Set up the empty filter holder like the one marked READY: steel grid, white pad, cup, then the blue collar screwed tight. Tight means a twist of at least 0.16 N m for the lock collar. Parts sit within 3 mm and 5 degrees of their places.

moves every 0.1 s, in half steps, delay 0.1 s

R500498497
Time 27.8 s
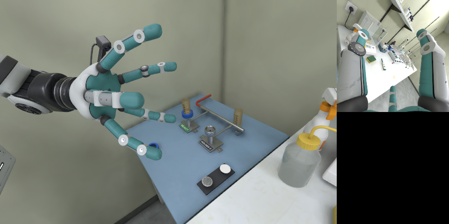C534 R491526306597507477476517404158t500410647i585472647m553573647r447573647l415472647e382441281

B504500500
B514500500
B526500500
B536500500
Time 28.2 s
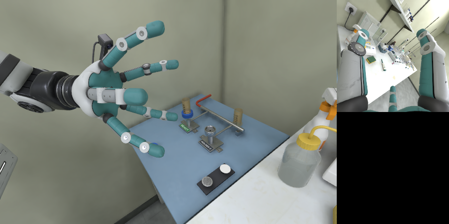C534 R493525307597507477476517404158t500410647i585472647m553573647r447573647l415472647e384441282

B541500500
B541500500
B534501500
B523501500
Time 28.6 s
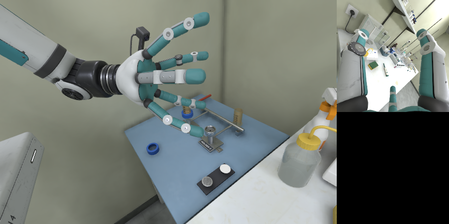C534 R510526316597507477476516404158t500410647i585472647m553573647r447573647l415472647e399441290

B510500500
hold
hold
hold
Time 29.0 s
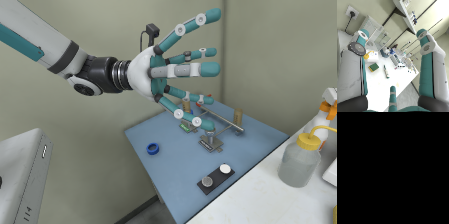C534 R512526318597507477476517404158t500410647i585472647m553573647r447573647l415472647e404441292

hold
hold
hold
hold
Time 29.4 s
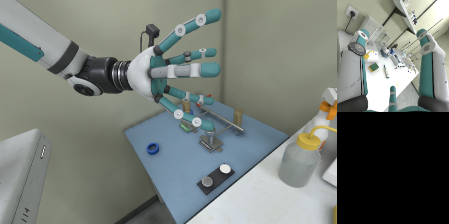C534 R513526318597507477476516404158t500410647i585472647m553573647r447573647l415472647e405441293

hold
Ri501500499l499500499
Ri508498496l492498496
Ri516495491l484495491
Ri523492486l477492486
Ri517494489l483494489
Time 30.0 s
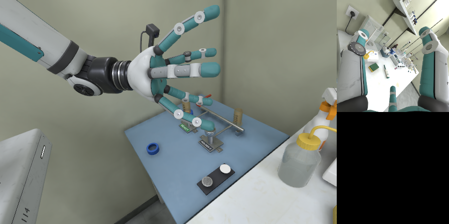C534 R513526318597507477476516404158t500410647i593470643m553573647r447573647l407470643e405441293

Ri512496491l488496491
hold
hold
hold
R501504493511504499500t500503500m498498500r502498500
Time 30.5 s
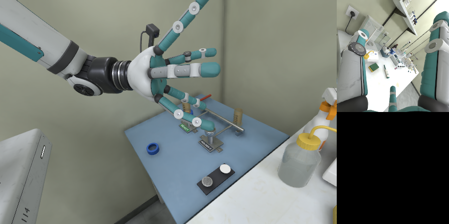C534 R513526318597507477476516404158t500410647i611464631m553573647r447573647l389464631e405441293

R501508487524510500500t500507500m496495500r504495500
R501516480540516500500t500509500m495493500r505493500
R500522473555522500500t500510500m494492500r506492500
R498526472565528498500t500509500m494492500r506492500
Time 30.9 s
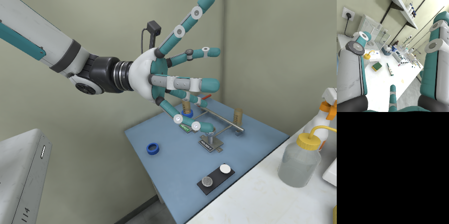C534 R513529315595513470468537413147t500419647i611464631m548566647r452566647l389464631e405441293

R495526475571532495500t500507500m494491500r506491500
R493528478572534494500t500505500m494491500r506491500
R490528481570536492500t500505500m494491500r506491500
R489528485569538491500t500506500m494491500r506491500
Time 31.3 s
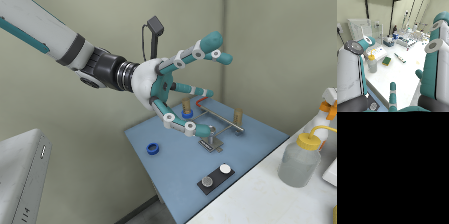C534 R512536310587528459454576454123t500428647i611464631m540555647r460555647l389464631e406441293

R489530488567538490500t500507500m494491500r506491500
R488528492566540488500t500508500m493491500r507491500
R487528497566542488500t500508500m493491500r507491500
R486528501563544488500t500508500m493491500r507491500
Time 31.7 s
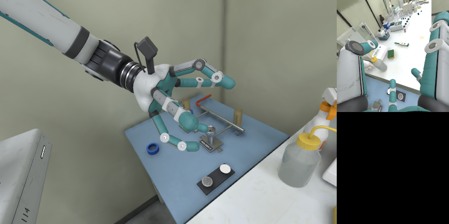C534 R509542308578542453455589504102t500436647i611464631m534546647r466546647l389464631e406441294

R486526504561546487500t500508500m493491497r507491497
R485526508561546487500t500509500m493491493r507491493
R485524511560548486500t500509500m493491490r507491490
R485522514560550486500t500510499m494491489r506491489
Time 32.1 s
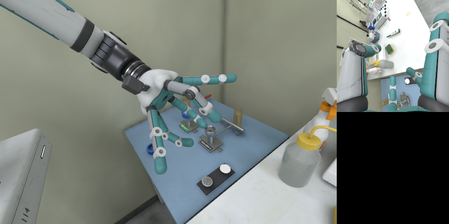C534 R506548310567557452474578558076t500446647i611464631m525534644r475534644l389464631e407441294

R487520518557550486500t500511495m498496494r503496494
R487518521557552486500t500511491m498497496r502497496
R487518524556554488500t500511488m498498498r502498498
R488516526556554488500t500508492m498498499
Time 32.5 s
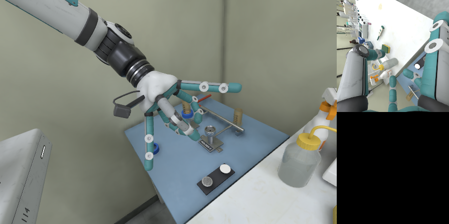C534 R503554314556571457511545589053t500461642i611464631m519526634r481526634l389464631e408441294

R489514531553554488500t500503496
R491510532552556489500t500502498r500499500
R492510533553558491500t500502499
R493506536552560492500t500500501m499498499r501498499
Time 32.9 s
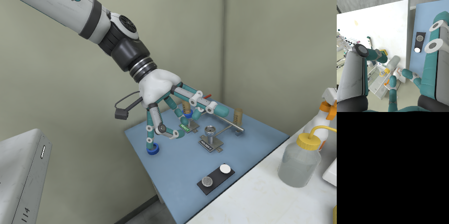C534 R500557322547582466552506586045t500468634i611464631m517524633r483525633l389464631e408442295

R494504537549560492500t500503499i499500500m497496498r503496498l501500500
R496502539548560494500t500501499i502500498m501500500r500500501l498500498
R497500540549562495500t500501498i502500498m500499500r501499500l498500498
R500496543548562497500t500500499i502499498m501502501r499502501l498499498
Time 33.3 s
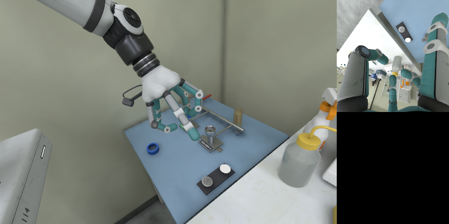C534 R499559331540589479583475550040t500470633i609465633m516522632r484522632l391464633e409442295

R500494543547562498500t500500501i502499498l498499498
R503492545547562498500t500500501
R504488544547562501500i504499496r499501500l496499496
R506484545547564504500
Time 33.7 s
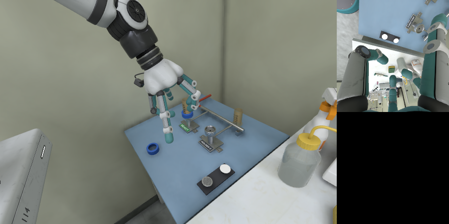C534 R499558342535593494593464494043t500470633i609465633m517524632r483524633l391465633e410442295

R507482543546564505500
R510482543546564505500i502499498l498499498
R511478542544562507500
R511478539542558510500
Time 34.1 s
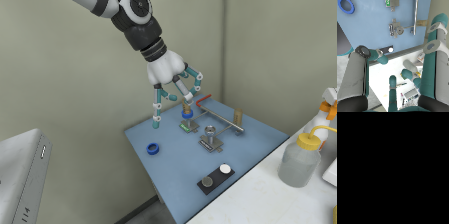C534 R501555353533594510578479441043t500470633i609465633m517524633r482524633l391465633e410442295

R512478535537554509500i504499496l496499496
R510482525529540506500
R505486515520526504500
R503492505511512502500i502499498
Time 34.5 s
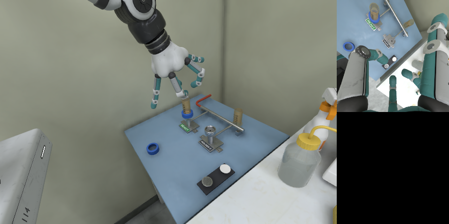C534 R504551361534591522549503413043t500470633i609465633m517524633r482524633l391465632e411442296

hold
R498498496500500500500
Ri504499496
hold
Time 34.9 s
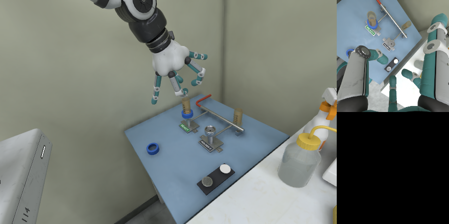C534 R504550362534591525544508410043t500470633i609465633m517524633r482524633l391465632e411442296

hold
Ri502499498
R498496496
R498496493
Ri504499496
hold
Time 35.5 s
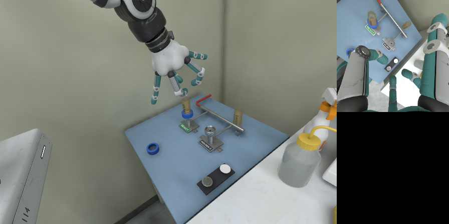C534 R504550362534591524544508410043t500470633i609464633m517524633r482524633l391465632e411442295

hold
R498500499
R497512497e500516500
R498530496e498534499
R498544496e500544500
R500550497e503544503
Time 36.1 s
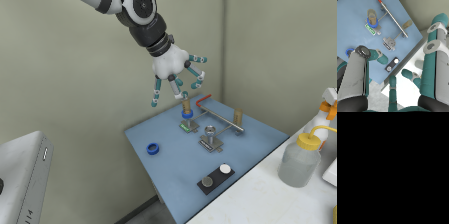C534 R504554362534591524544508410043t500470633i609465632m517524633r482524633l391465632e411446295

R500548497e503542503
R500542497e502542501
R498538496e498540499
R498530496e495540496
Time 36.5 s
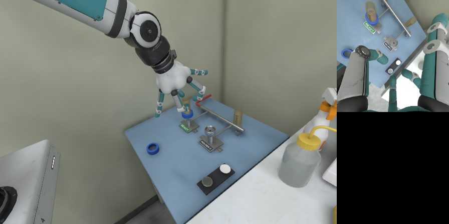C534 R504564362534591524544508410043t500470633i609465632m517524633r482524633l391465632e411455296

Re494528495
R500500497
hold
hold
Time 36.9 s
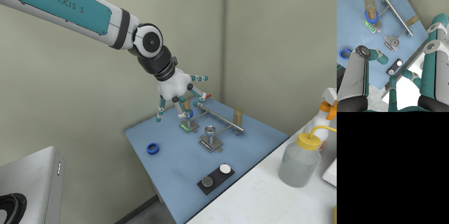C534 R504568362534591524544508410043t500470633i609465632m517524633r482524633l391465632e410461295

hold
R503498476498500499500
R505500454495500496500
R510522434491498495500
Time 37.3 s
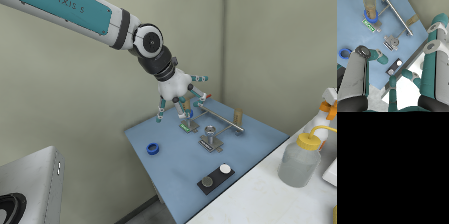C534 R505569360534591524544507410043t500470633i609465632m517524633r482524633l391465632e410461295

R513550424488498495500
R515574428487496497500
R514586435486494498500
R512592444481492507500
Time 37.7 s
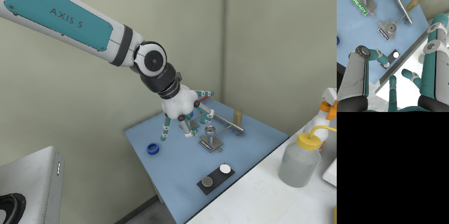C534 R507578345537591518546499411043t500470633i609465632m517524633r482524633l391465632e413461294

R509596453478490516500
R510598458476490522500
R509598463476490524500
R508594470479488527500
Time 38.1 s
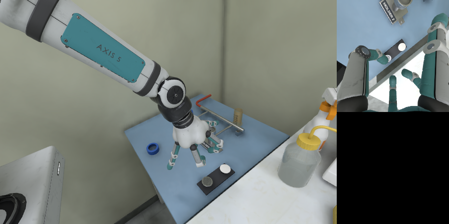C534 R510603334524597503554490416043t500470633i609465632m517524633r482524633l391465632e433470301

R505586473482488524500
R503570479486492519500
R502552486490494515500
R502530491495496509500
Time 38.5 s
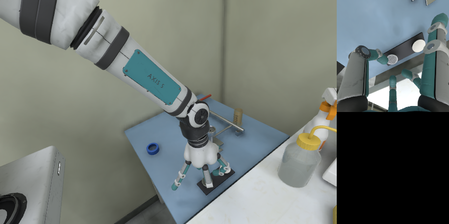C534 R511619329508599493561489422043t500470633i609465632m517524633r482524633l391465632e445479306

R500514494499498504500
hold
hold
hold
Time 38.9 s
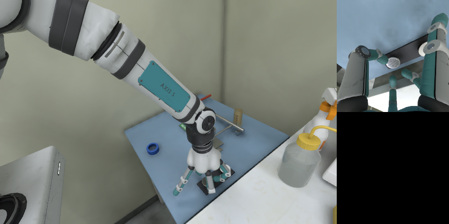C534 R511624328504599491563490423043t500470633i609465632m517524633r482524633l391465632e448483307

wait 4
R500498500
hold
hold
hold
R500504497500504500500
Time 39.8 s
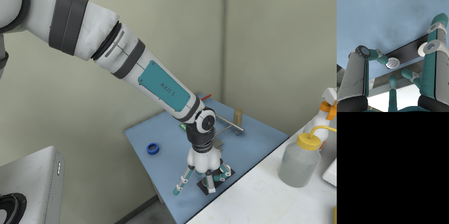C534 R511624328504599491563490423043t500470633i609465632m517524633r482524633l391465632e448483307

R500508497503510500500
R500512497504512501500
R500516497504512501500
R498518499503510500500
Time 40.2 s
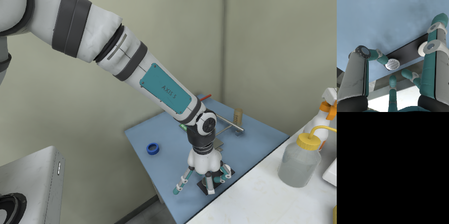C534 R511625328503600492559492419043t500470633i609465632m517524633r482524633l391465632e450484307

R498514499
R498508499500502500500
hold
hold
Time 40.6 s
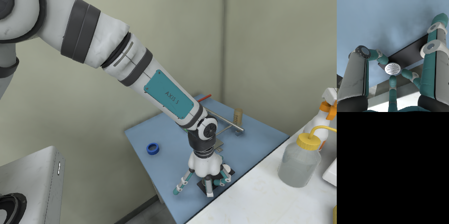C534 R511629328503600493555493417043t500470633i609465632m517524633r482524633l391465632e451486307

R498498496t500503500m499499500r501499500
Rt500506500m497496500r503496500
Rt500506500
Rt500505500m497496500r503496500
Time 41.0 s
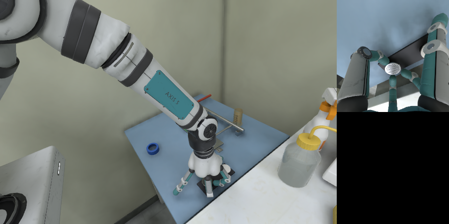C534 R511629328502600493555493417037t500474633i609465632m515522633r484522633l391465632e451486307

Rt500505500m497496500r503496500
Rt500500499m500499499r500499499
Rt500502497i502499498m499498498r501498498l498499498
Rt500503496i498500501m499497497r502498497l502500501
Rt500504498i496501503r502498499l504501503
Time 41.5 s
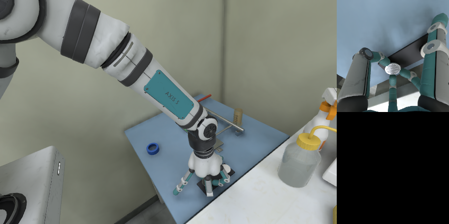C534 R511629328502600493555493417033t500476633i609465633m514520633r485520632l391465632e451486307

Rt500503499i496501503m498497499l504501503
Ri498501501m498498499l502501501
hold
hold
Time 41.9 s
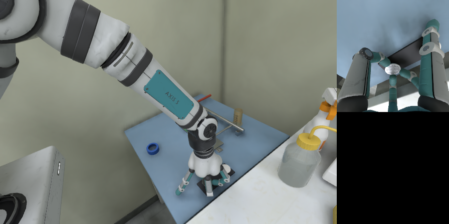C534 R511629328503600493555493417031t500477632i601467639m514519632r486520632l399467639e451486307

R498486499503500497500
R499470502505500494500i503499498r501497499l497499498
R502454513508498488500
R505444525510496482500
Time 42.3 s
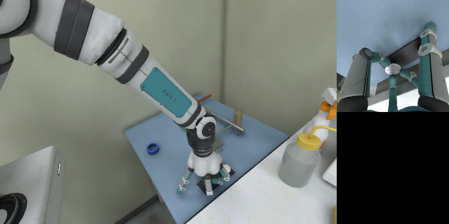C534 R511626328505600494555493417031t500477632i599468641m514520632r486520633l401468641e449484306

R510440546514494475500
R514440563516492472500
R518442574517490475500
R523446581514490481500r503497498
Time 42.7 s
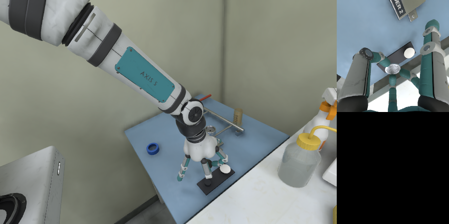C534 R514613338522597504557491418031t500477632i601467639m514520632r485520633l399467639e440476305

R526450586506492500500
R527454587496494520500
R527462587491494529500
R526468583488494529500
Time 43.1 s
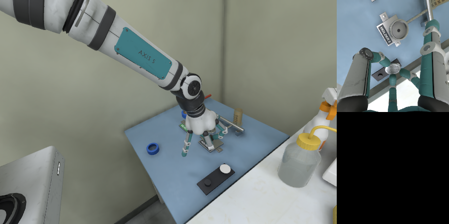C534 R519603357522597510562494421031t500477632i601467639m514519632r486520633l399467639e438477310

R520476568489494525500
R515484553491496519500
R511492533494498513500
R506496518496498507500
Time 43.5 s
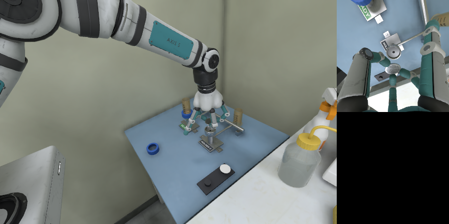C534 R524598373503600502565499424031t500477632i601467639m514519632r486520633l398467639e447488320

R500498506
hold
hold
hold
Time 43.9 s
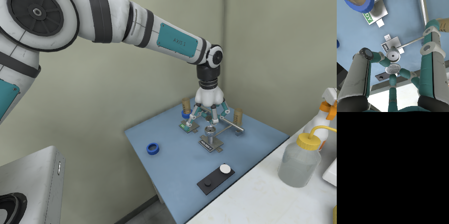C534 R524598376500600500566500425031t500477632i601467639m514519632r486520633l398467639e449492322

hold
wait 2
R500512497t500501500r503497497
R500528500
R500538500
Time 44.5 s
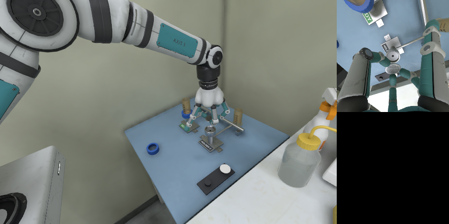C534 R524599376500600500566500425031t500477632i601467639m514519632r486520633l398467639e449492322

R498540499i501500499m499500500r501498498l499500499
R498532499i502499498l498499498
R500524497i503499498l497499498
R500518497
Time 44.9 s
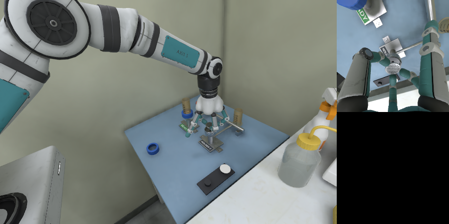C534 R524607376500600500566500425032t500477633i600467640m514520632r486520632l400467640e451496324

R498516496r501498499
Rt500501500i499500500r500499500l501500500
Rt500499500i498501502m501500500r500501500l502501502
Rm501501500
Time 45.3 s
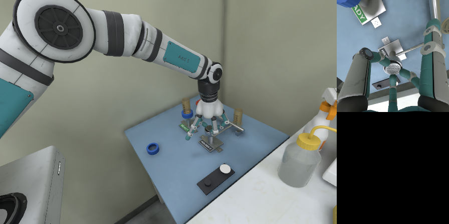C534 R524611376500600500566500425032t500477633i602467639m514520632r486520632l398467639e452497324

Rt500498500r499501500
Rt500498500m501502500r499501500
Rt500496500m502503500r498503500
Rt500497500r499502500
